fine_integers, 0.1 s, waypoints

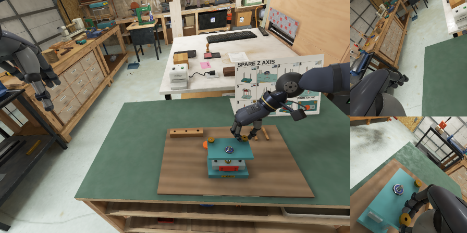R 465 -255 172, -1 0 -100, 48 88 0, 17, tips 15 30 124, 24 63 125, 6 61 125, -10 43 56, -22 42 51. L 583 222 497, 0 0 -100, -100 0 0, 96, tips 15 12 123, 21 -106 124, 4 -106 125, -13 -107 122, -28 -104 102. Base. Camera 188 97 646, 72 -26 -64, -44 -89 -13
46504,-25476,17238,-7737,-30399,35,1732,1483,2952,12428,2352,6251,12514,628,6117,12510,-1031,4314,5609,-2182,4167,5115,58345,22206,49680,22208,-22207,5,9600,1509,1200,12309,2107,-10565,12424,401,-10619,12530,-1251,-10691,12154,-2811,-10438,10222,0,0,0

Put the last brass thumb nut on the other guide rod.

46449,-25471,17202,-15027,-27525,15,245,1537,4019,12146,2319,5867,12401,597,5431,12236,-1045,4345,5591,-2138,4162,5117,58362,22243,49755,22213,-22209,3,9600,1509,1200,12309,2107,-10565,12424,401,-10619,12530,-1252,-10691,12154,-2811,-10438,10222,-2,0,-5
